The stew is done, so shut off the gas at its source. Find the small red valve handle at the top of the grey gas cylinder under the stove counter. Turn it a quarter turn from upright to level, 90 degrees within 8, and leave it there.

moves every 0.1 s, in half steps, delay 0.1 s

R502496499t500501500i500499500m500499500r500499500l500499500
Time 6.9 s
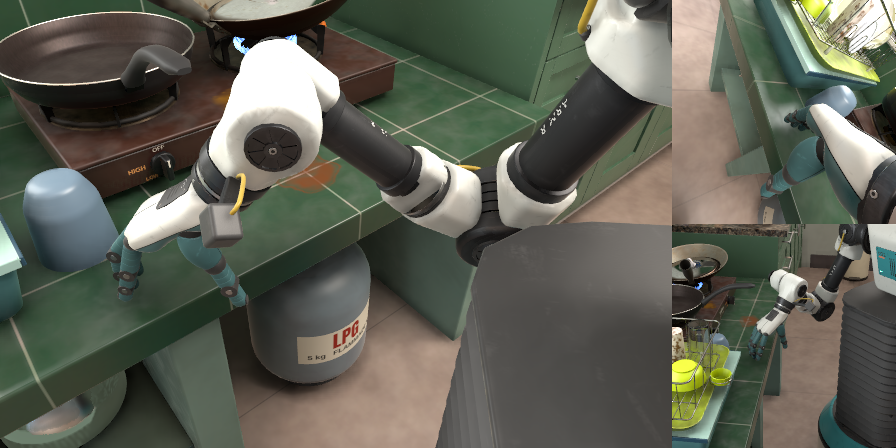C540 R463600339500600500400500508096t515488623i521606624m504606625r487607622l472604602e550594363

R510494493493502504500t500512501i500488501m500488500r500488500l500491505
R523492487484504508500t500511501i500487501l500492504
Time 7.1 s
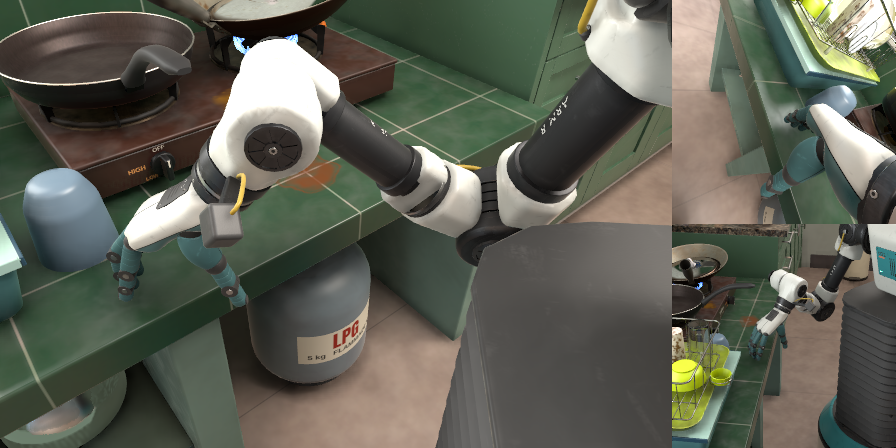C540 R463600339500600499400500508096t515489623i521604625m504606625r487606622l472603603e550594363

R536490483475506512500t500515501i500487501m500488500r500489500
R543488481468508514500t500513500i500488500m500488500r500489500l501490504
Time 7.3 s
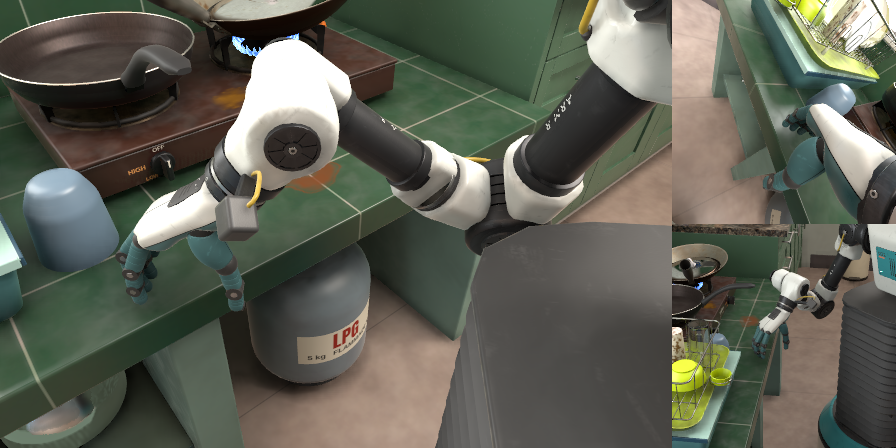C540 R466599337496600492401497510081t515498624i521594625m504596625r487596622l472596607e553593366

R543490478463510513500t500513500i500489500m500488500r500488500l500487502
R539492476461510510500t500512500i500490500m500488500r500488500l500487501
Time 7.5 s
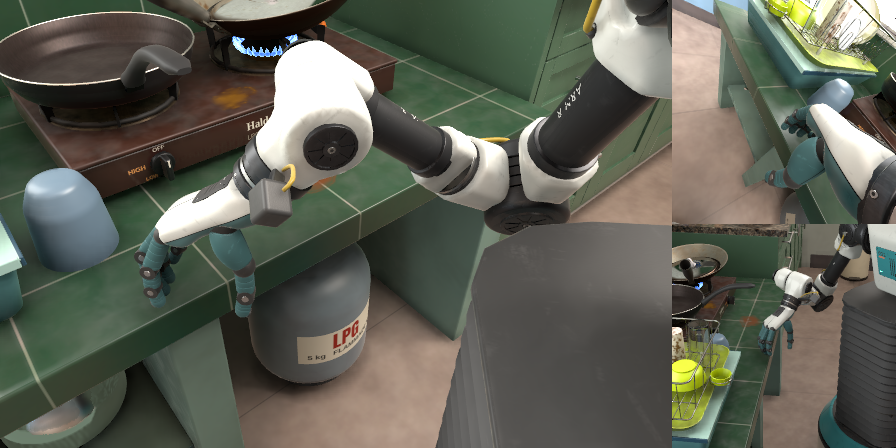C540 R470598335491598481401493514066t515507624i521586626m504589625r488590622l473591609e559590373

R538496477460508505500t500512500i500489500m500488500r500488500l500490500
R536498475461508503500t500510500i500488500m500488500r500488500l500490499
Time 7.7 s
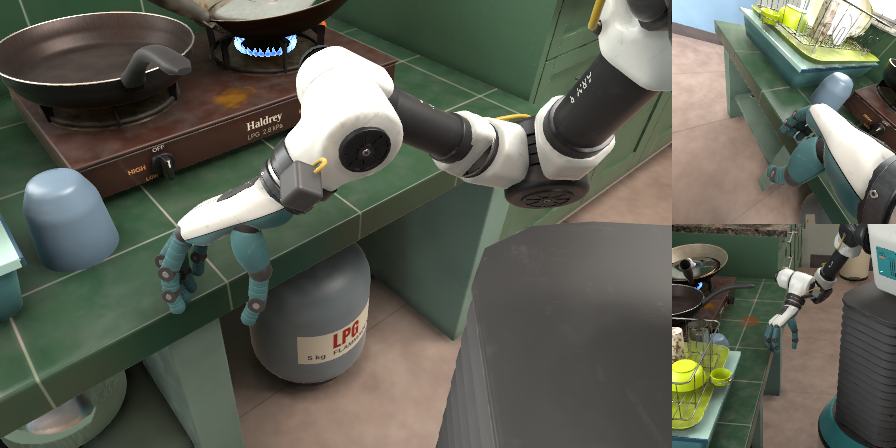C540 R474598332487594468402493518053t515514624i521581626m504582625r488582622l473580609e566586381

R536502478460508498500t500509500i500495500m500490500r500489500l500496500
R533504478461508495500t500502500i500495500m500495500r500495500l500496500
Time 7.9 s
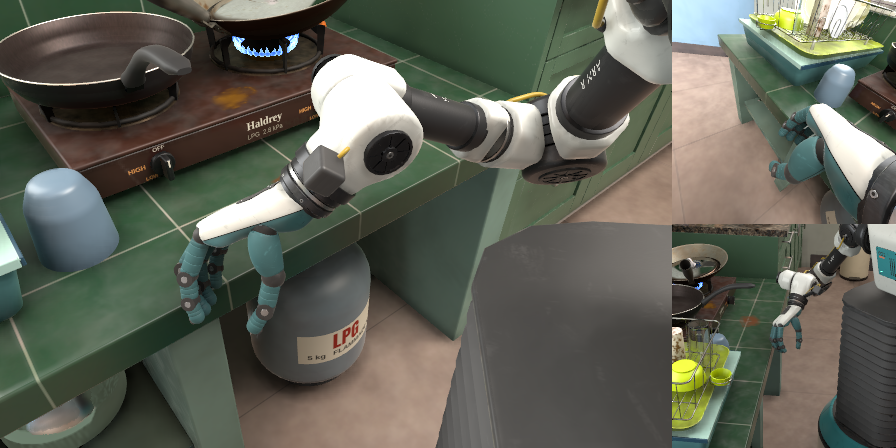C540 R478598329486588455403495522038t515520624i521573626m504574625r488574622l473575609e571581386

R531506481462508494500t500503500i500497500m500497500r500497500l500498500
R531508481461508493500t500502499i500496499
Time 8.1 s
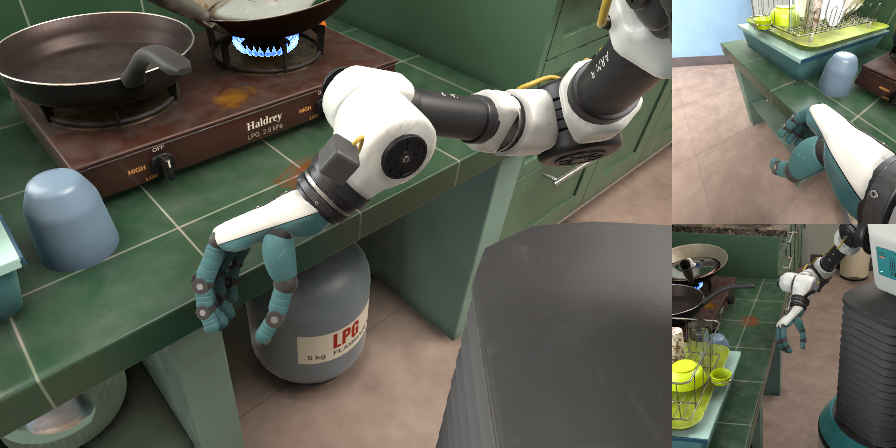C540 R481598327486581443403501525034t515522625i521572626m504571625r488571622l473574609e576577390

R529508483461508493500t501510498i500493499m500496499
R529512485462508490500t500501500i500499500m500499500
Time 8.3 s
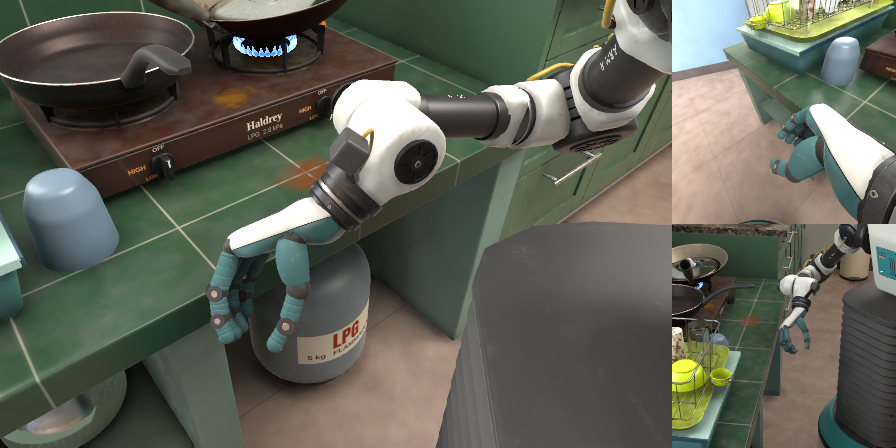C540 R484599325486573433404507528030t515524624i521569625m504570625r488570622l473572609e580573393

R527512489463510489500i500501501
R523514491465512488500i500503500m500502500
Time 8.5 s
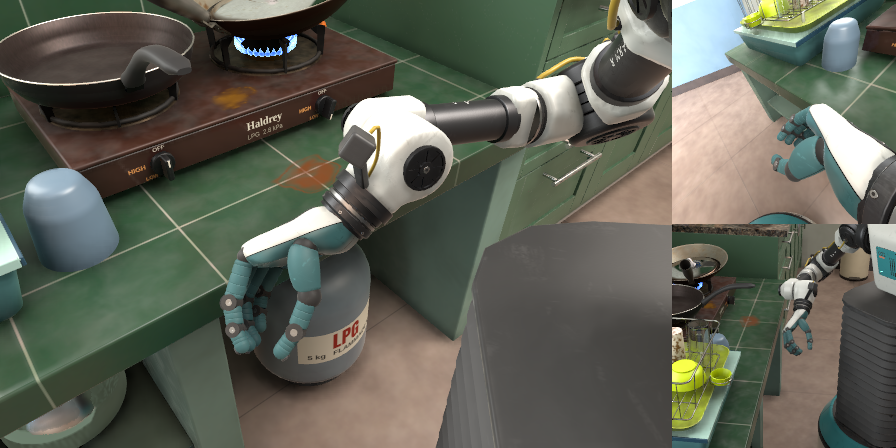C540 R487600323487564424405515529025t515527624i521567625m504568625r488570622l473572609e584571394

R522516493465514488500i500502500m500501500
R521518495465516488500
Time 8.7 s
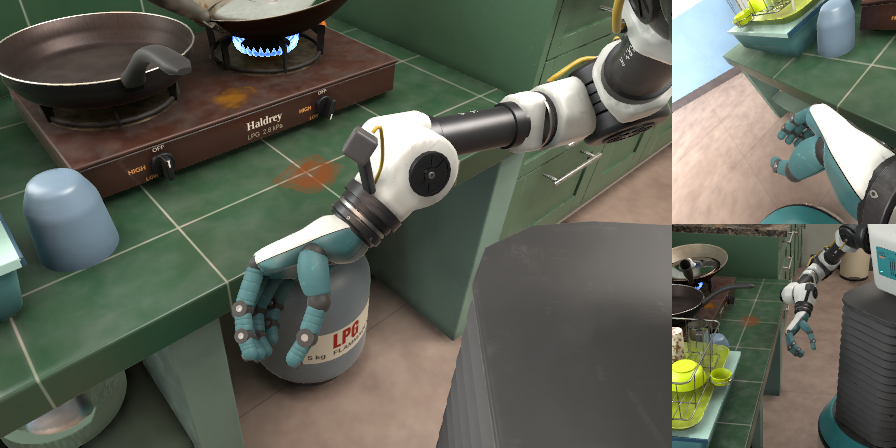C540 R489601322486555417408523531029t515525624i521568625m504569625r488570622l473572609e587570393

R520518501465516488500
R518518505467518486500
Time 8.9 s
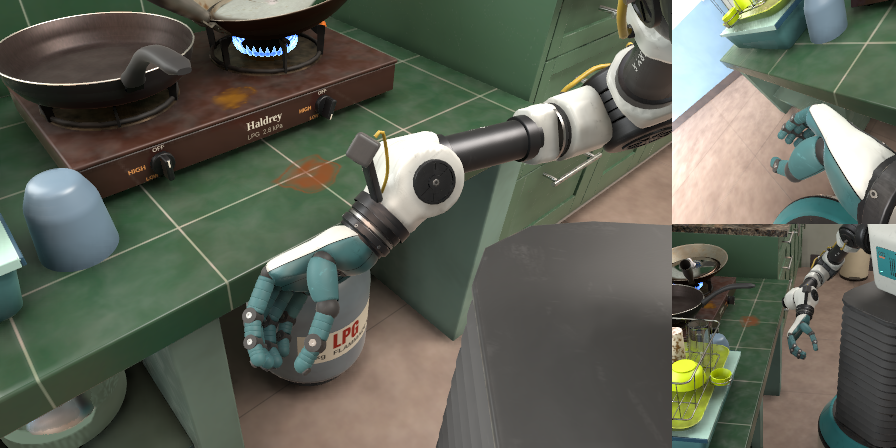C540 R491603322483544412411531533030t515525624i521569625m504569625r488570622l473572609e592570390

R516520506467520486500
R517522508468520488500
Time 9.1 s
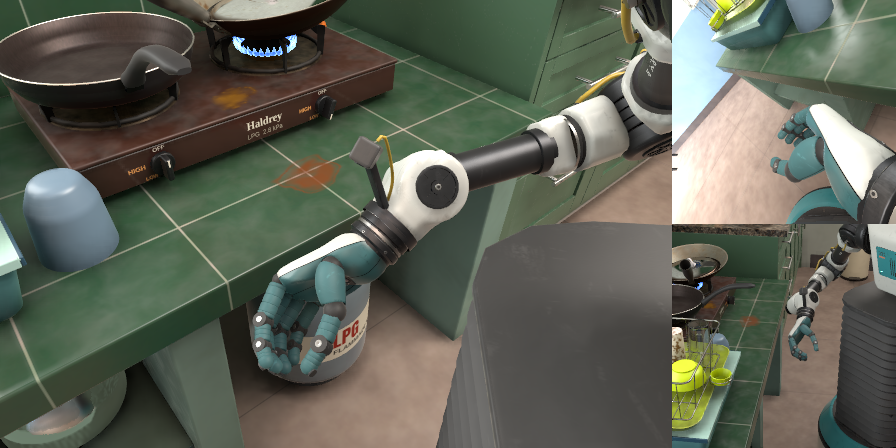C540 R492605323479535409415540535030t515525624i521569625m504569625r488570622l473572609e596571387

R517522510469520487500
R518522512469520487500
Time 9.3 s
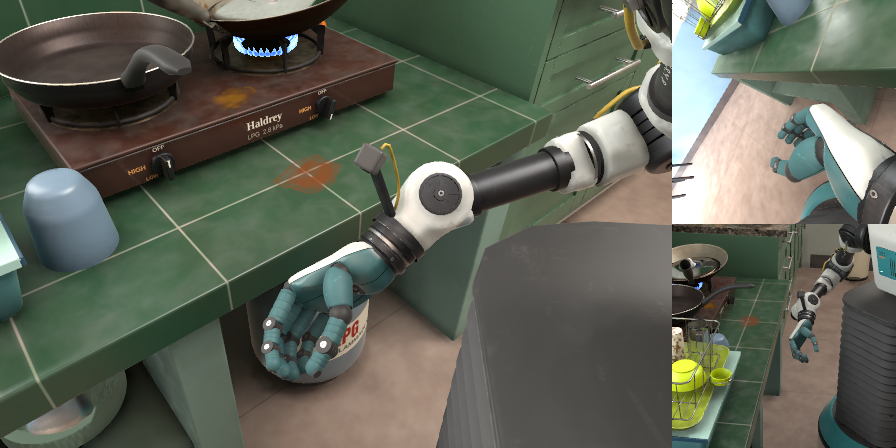C540 R494607324473525407420547536030t515525624i521569625m504569625r488570622l473572609e601572382

R518522512468522488500
R516524513469522490500
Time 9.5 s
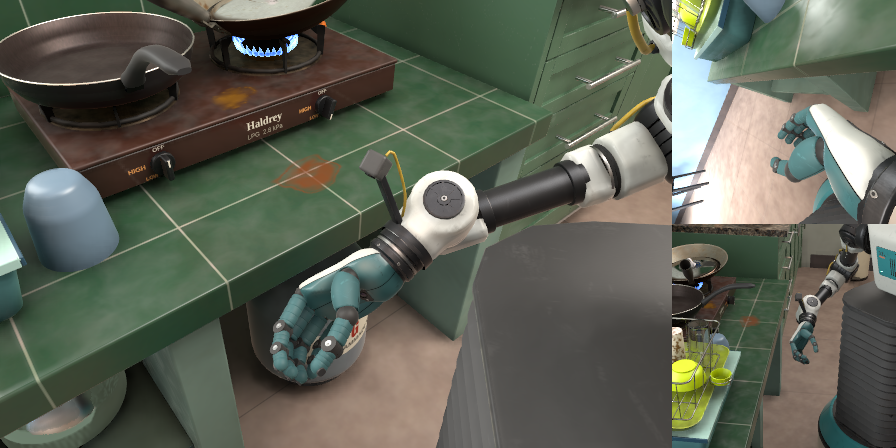C540 R495609325467516407425555536030t515525624i521569625m504569625r488570622l473572609e604573378

R517524515469522490500
R518524516467522491500
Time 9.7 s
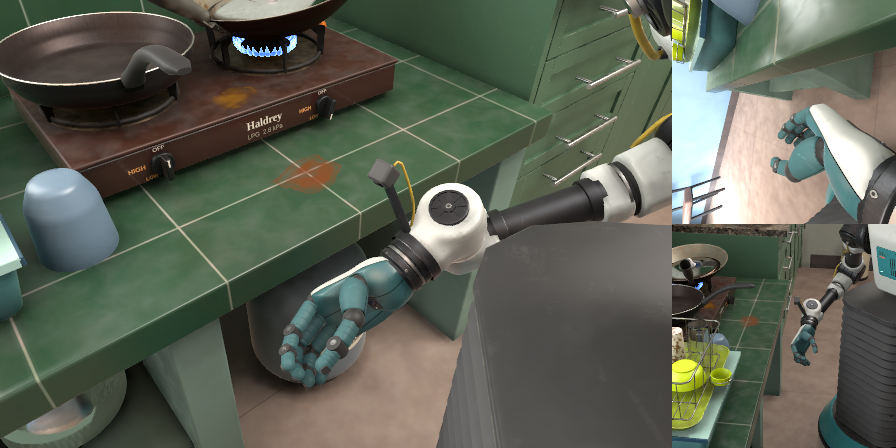C540 R496612327460507408430562535030t515525624i521569625m504569625r488570622l473572609e608574372

R518522516467522491500
R517522518467522494500
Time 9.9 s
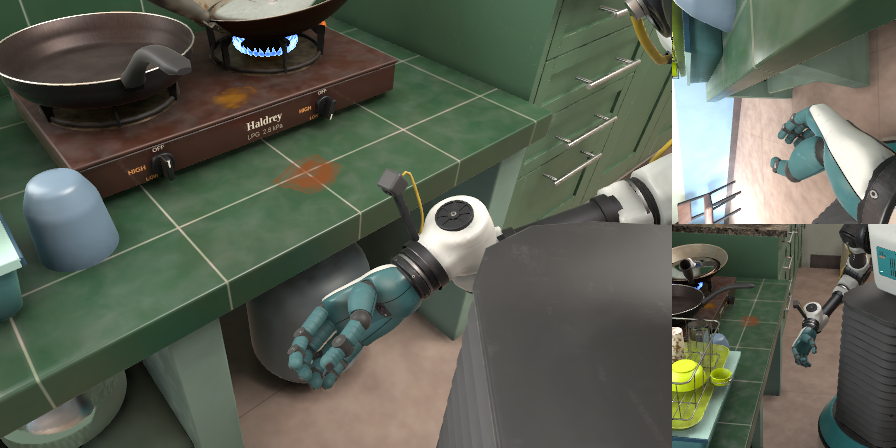C540 R498614329453498412435568533030t515525624i521569625m504569625r488570622l473572609e611575367

R517522518467522494500
R516520520468522495500
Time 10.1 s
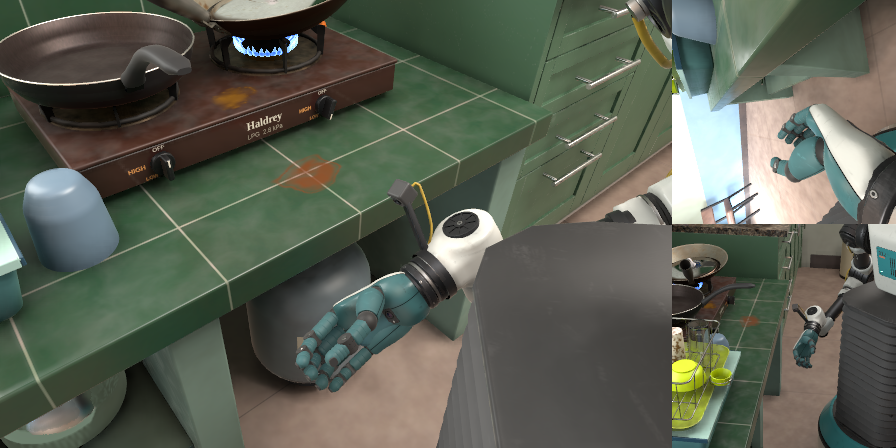C540 R500617332446489416439574529030t515525624i521569625m504569625r488570622l473572609e614575361

R516520520466522496500
R516520523466522496500
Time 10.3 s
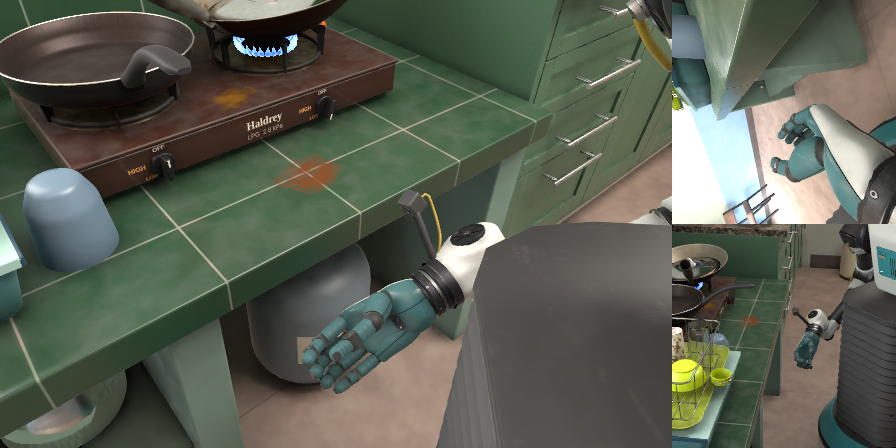C540 R501619334440480423442578525030t515525624i521569625m504569625r488570622l473572609e615576357

R516520523466522496500
R514520524466520499500
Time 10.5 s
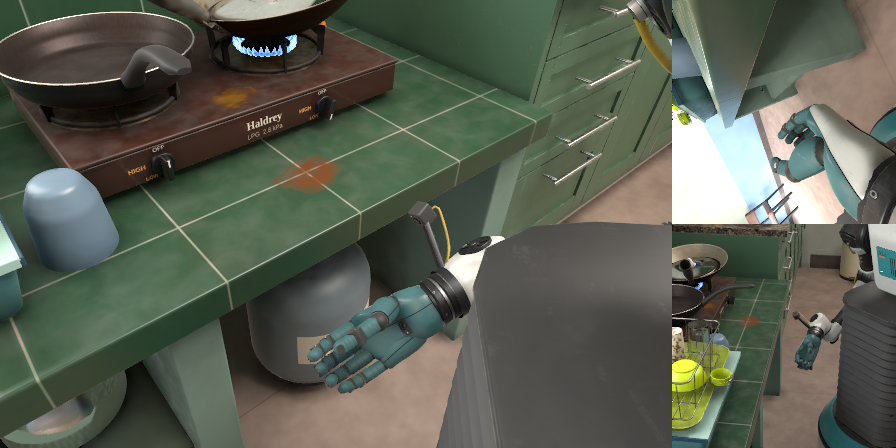C540 R502621337434472430445581520030t515525624i521569625m504569625r488570622l473572609e616576352

R512520525466520499500
R512518528466520499500
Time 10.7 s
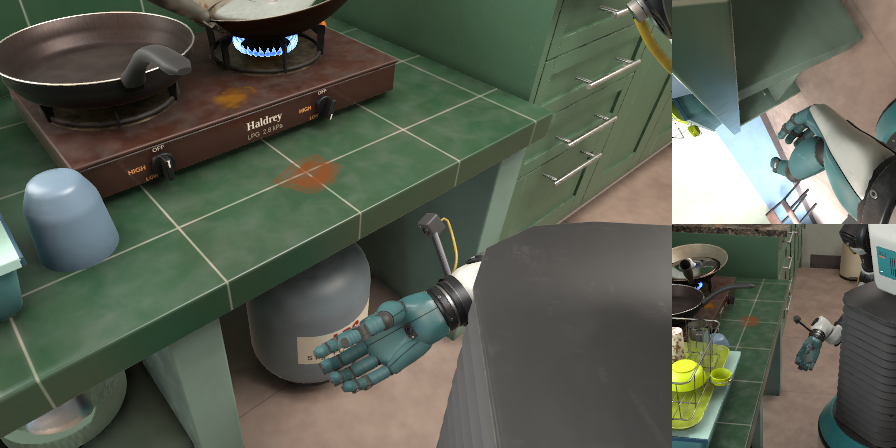C540 R504623340429464439446583513030t515525624i521569625m504569625r488570622l473572609e616577349

R513518530464520500500
R511520531464520500500
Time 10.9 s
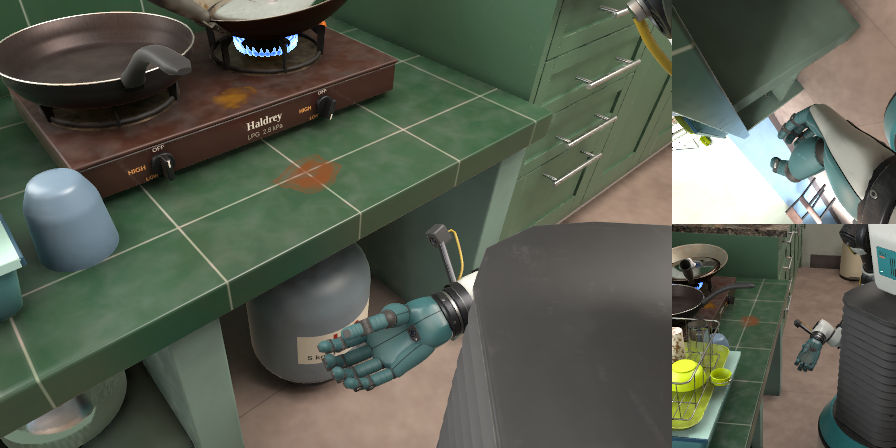C540 R505625344425458450448585507030t515525624i521569625m504569625r488570622l473572609e616578347

R510520532464518500500
R511520534464516500500
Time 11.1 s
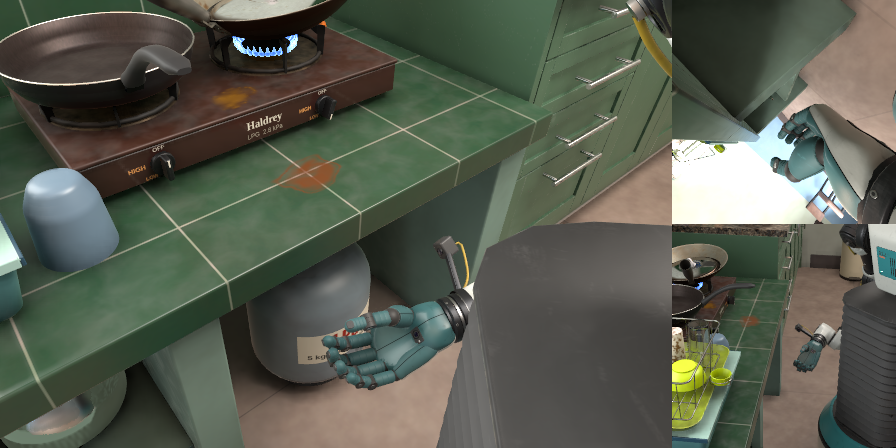C540 R506627347422452461448585499030t515525624i521569625m504569625r488570622l473572609e615579345

R509520535462516501500
R508520536462516501500
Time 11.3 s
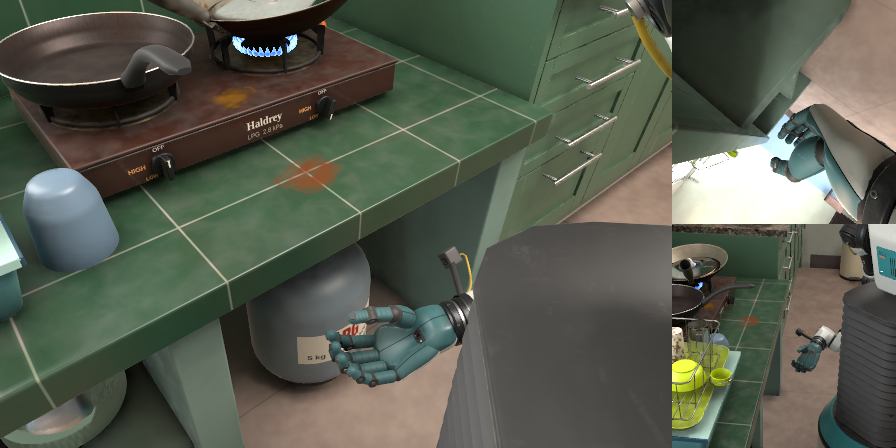C540 R507629351420447472447584491030t515525624i521569625m504569625r488570622l473572609e614580344

R506520537463514503500
R506520537463514503500
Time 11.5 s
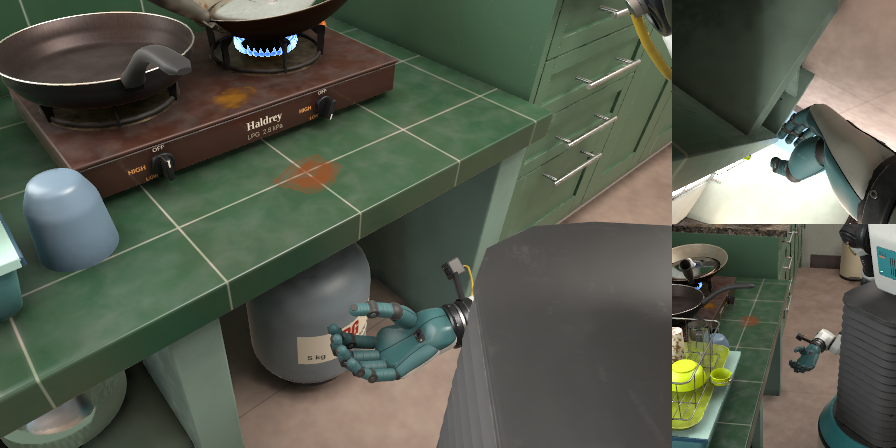C540 R508631356419443484446582482030t515525624i521569625m504569625r488570622l473572609e612581343

R504520538462512504500
R504518538462512504500
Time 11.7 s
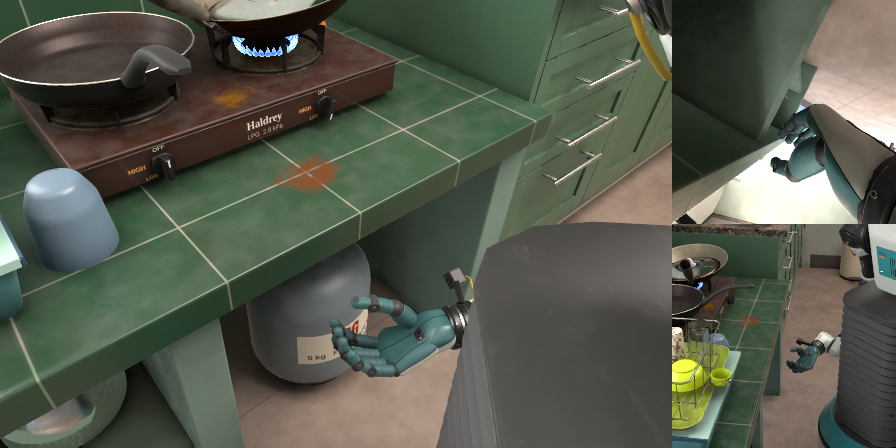C540 R508634361419441496444579474030t515525624i521569625m504569625r488570622l473572609e610583343

R503518539462510504500
R501518540462510504500
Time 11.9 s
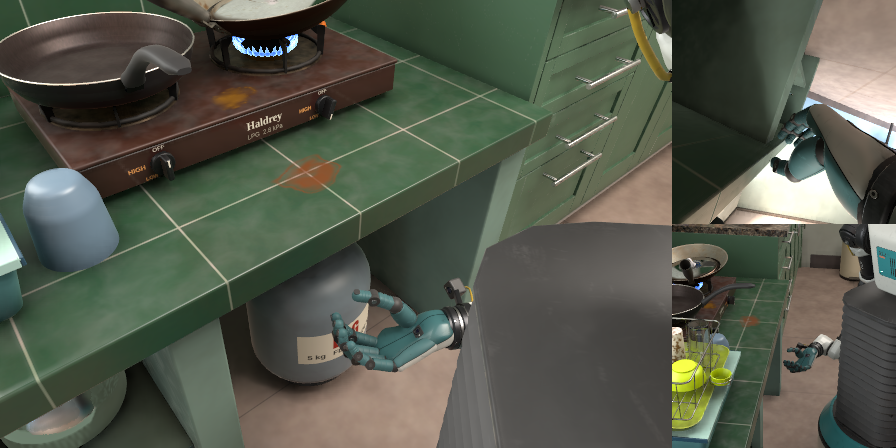C540 R509636365420440507441573466030t515525624i521569625m504569625r488570622l473572609e608584344

R499516542462510504500
R498516540462512504500
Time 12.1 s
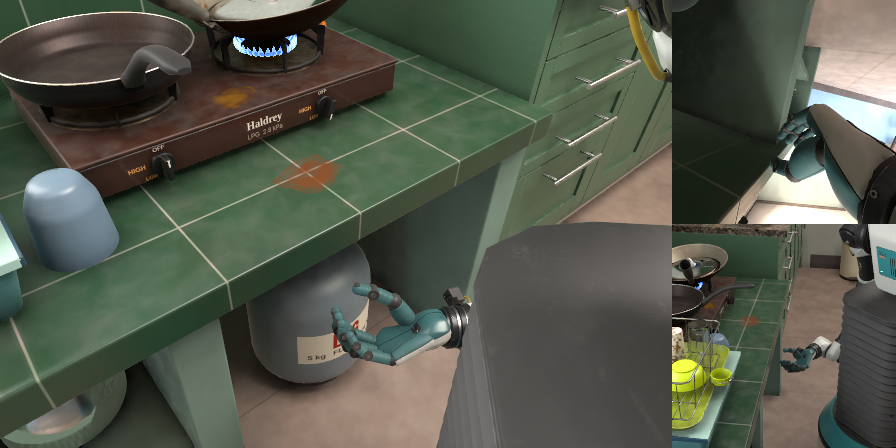C540 R509638370422440518439567458030t515525624i521569625m504569625r488570622l473572609e606586344

R497514538463512506500
R497514538461512507500
